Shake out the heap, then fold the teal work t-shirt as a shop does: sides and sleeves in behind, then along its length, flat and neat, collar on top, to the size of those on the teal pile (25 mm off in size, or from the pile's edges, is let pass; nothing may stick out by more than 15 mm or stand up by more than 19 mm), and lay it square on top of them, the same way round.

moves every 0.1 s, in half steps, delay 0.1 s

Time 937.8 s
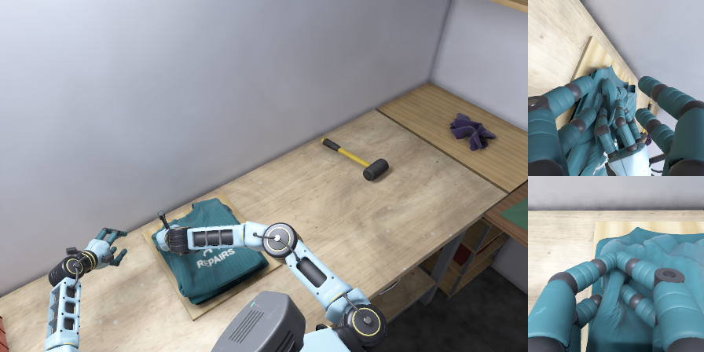C545 R405767452453568556580505560000t519496631i519505632m481509630r481492630e504713402 L375750436524553581514415551041t518528631i519471631m481471631r481529631e389724319

R497500495497498503500
R497500495t500489501i500512500m500510501r500489501
R499498494t500494501i500508501m500509501r500493501
R499498494496498502500t500493500i500508500m500512500r500493500
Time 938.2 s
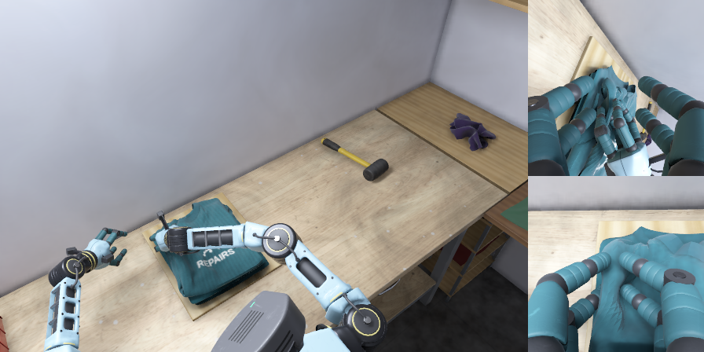C545 R404767452452568555579507561009t519487631i519512631m481513631r481486631e503714402 L375750436524553581514415551041t518528631i519471631m481471631r481529631e389724319

R499498494t500495500i500506500m500506500r500495500
R497498495497498503500t500494500i500507500m500507500r500495500
R497498495t500495500m500506500r500495500
Ri500504500
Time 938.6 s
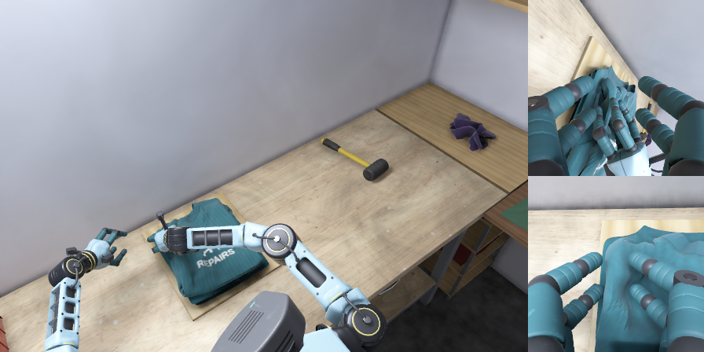C545 R403767451451569554579508561025t519479631i519521631m481523631r481479631e503714402 L375750436524553582514415551041t518528631i519471631m481471631r481529631e389724319

R500498496
R503498497498500501500
hold
Rm500500501
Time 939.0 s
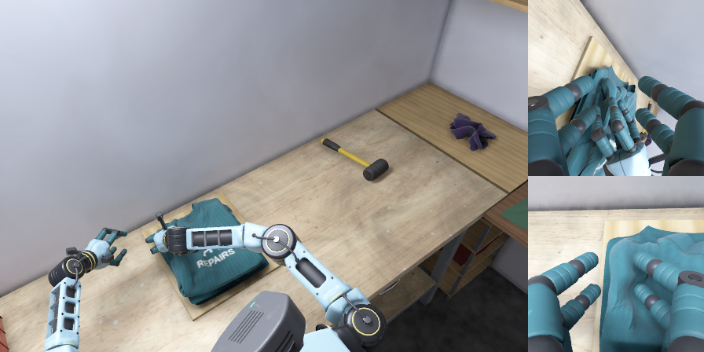C545 R402767450450568553578509561032t519476631i519524631m481527631r481476631e503714402 L375750436524553582514415551041t518528631i519471631m481471631r481529631e389724319

Rm500499500
hold
Rm500499500
R503498497t500499500
R500496496m500499500
R497492493t500498500i500502500m500501500r500498500
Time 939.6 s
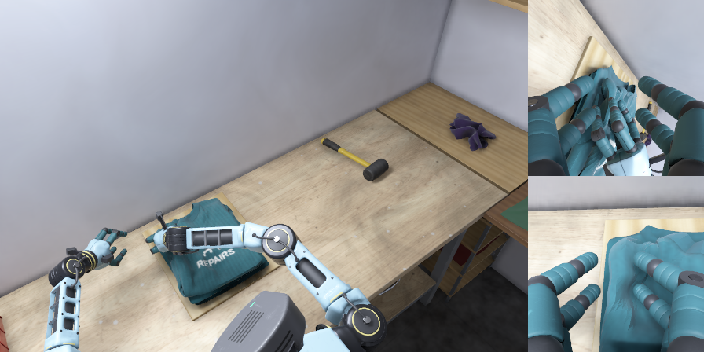C545 R402767450450569553578510561033t519475631i519524631m481526631r481476631e503714402 L375750436524553581514415551041t518528631i519471631m481471631r481529631e389724319

R495486489503500501500
R497478488t500496500i500505500m500504500r500495500
R502468490i500504500m500503500r500496500
R507462492t500495500i500506500m500505500r500494500
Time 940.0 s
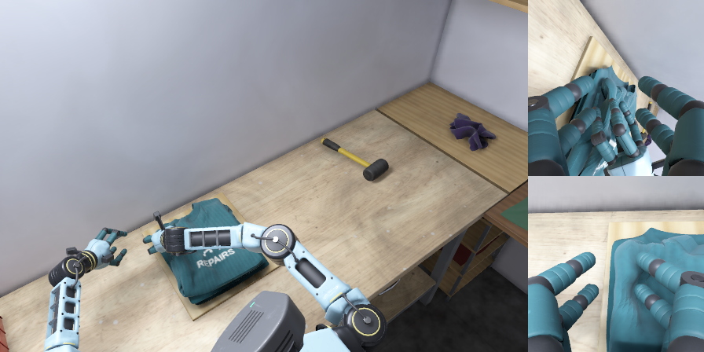C545 R401765449450568554578509561039t519472631i519527631m481528631r481473631e502713401 L375750436524553581514415551041t518528631i519471631m481471631r481529631e389724319

R510456493i500504500r500496500
R513454494t500494500i500506500m500506500r500494500
R513456494t500496500i500504500m500504500r500496500
R514458498497500499500t500494500i500506500m500506500r500494500
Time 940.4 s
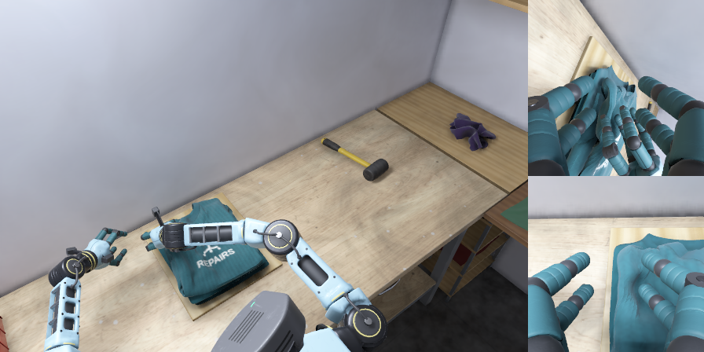C545 R402758448450568554578509561050t519467631i519533631m481533631r481467631e504710402 L375750436524553582514415551041t518528631i519471631m481471631r481529631e389724319

R518464501494500496500
R519466502493500494500t500494500i500507500m500507500r500493500
R522468505493500494500
R525468506493498494500t500493500i500507500m500507500r500493500
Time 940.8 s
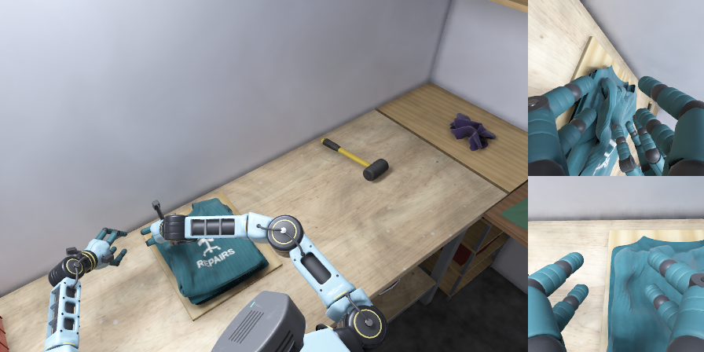C545 R404752448451570552578509561062t519461631i519539631m481539631r481461631e506706403 L375750436524553582514415551041t518528631i519471631m481471631r481529631e389724319

R529468511493498494500t500495500
R532468512491498495500t500493500i500507500m500507500r500493500
R535472515491500495500
R538474516493500494500t500494500i500507500m500507500r500493500
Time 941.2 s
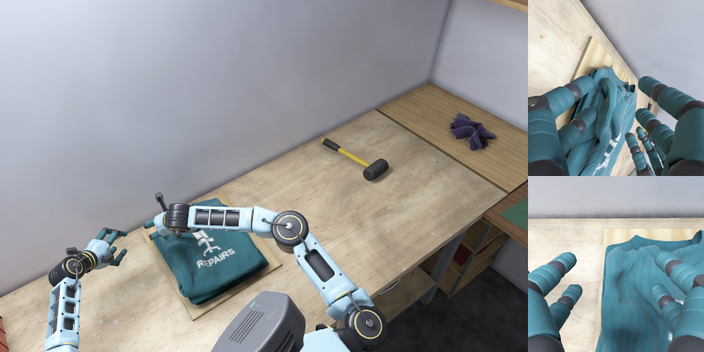C545 R409747450453574548578510561075t519454631i519545631m481545631r481455631e509704404 L375750436524553582514415551041t518528631i519471631m481471631r481529631e389724319

R539474517493500494500
R542476520492500493500t500494500i500507500m500507500r500493500
R545478521492500493500
R543482522493500494500t500495500i500506500m500506500r500494500
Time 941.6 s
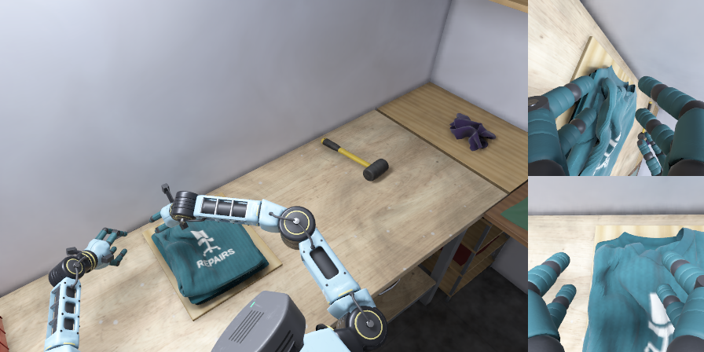C545 R415743453456577545579509561088t519448631i519552631m481552631r481448631e513702406 L375750436524553582514415551041t518528631i519471631m481471631r481529631e389724319

R540486521493500494500
R533488518t500497500m500503500
R526492512497500497500
R516494506
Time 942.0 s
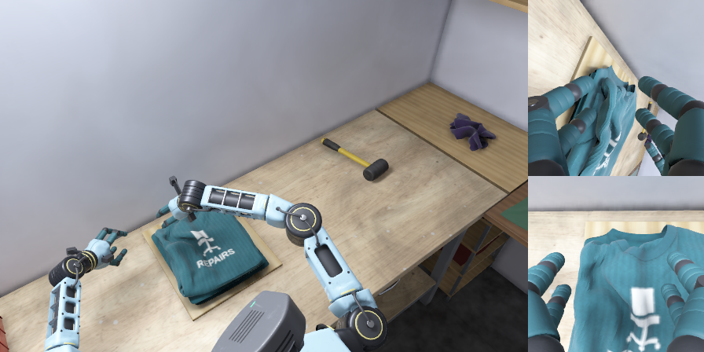C545 R421741457458580542579509561097t519443631i519556631m481557631r481443631e517701408 L375750436524553581514415551041t518528631i519471631m481471631r481529631e389724319

hold
hold
hold
B500499500
B500491500
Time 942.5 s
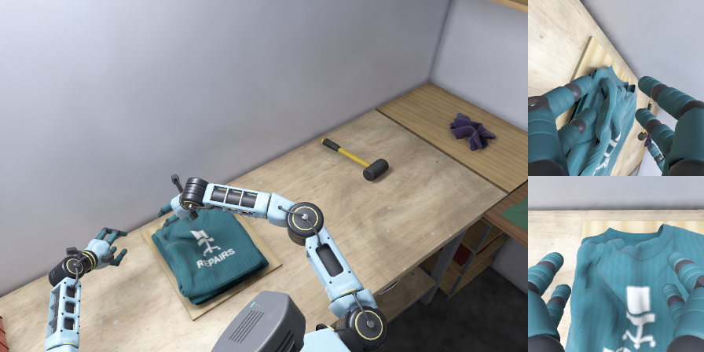C545 R422740457458581542579509561098t519443631i519557631m481557631r481443631e518701408 L375750436524553581514415551041t518528631i519471631m481471631r481529631e389724319

B500476500
B500461500
B500452500
B500451500
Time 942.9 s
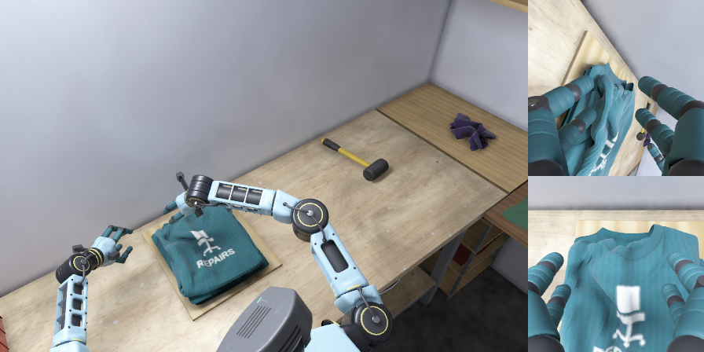C545 R428740461458581542579509561098t519443631i519557631m481557631r481443631e525701413 L381751440524552582513415551041t518528631i519471631m481471631r481529631e396724324

B500459500
L494500492500500500500 B500474500
hold
hold
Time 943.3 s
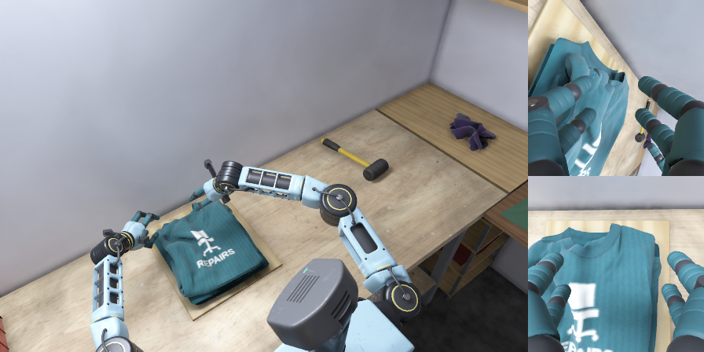C545 R445740473457580541579510561098t519443631i519557631m481557631r481443631e539701422 L398750452523553581515415551041t518528631i519471631m481471631r481529631e410724333

hold
hold
hold
hold
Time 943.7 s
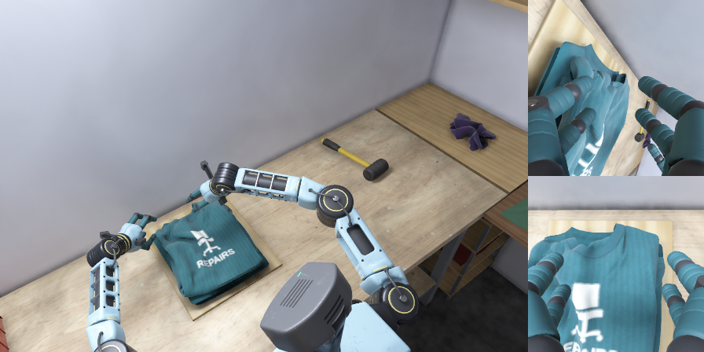C545 R443740471458581542579509561098t519443631i519557631m481557631r481443631e539701422 L396750450524553581514415551041t518528631i519471631m481471631r481529631e410724333

hold
L500498496
hold
hold
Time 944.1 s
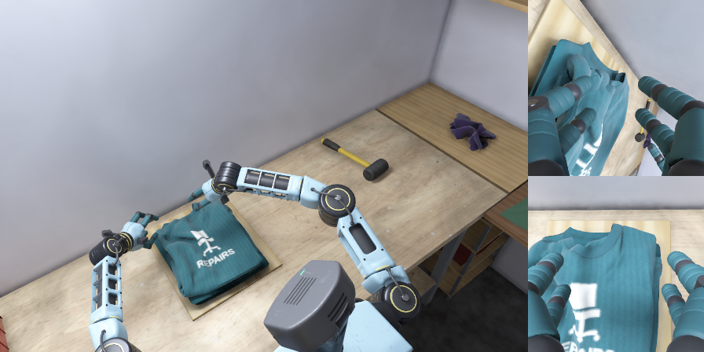C545 R444740472458581542579509561098t519443631i519557631m481557631r481443631e539701422 L397750451524553581514415551041t518528631i519471631m481471631r481529631e410724333

hold
R504500500 L504498498499500503500
R503502503501500502500 L504500500499502507500t500501500i500499500r500501500
R503506507t500504501i500493501m500493501r500507501 L503500503498502514500
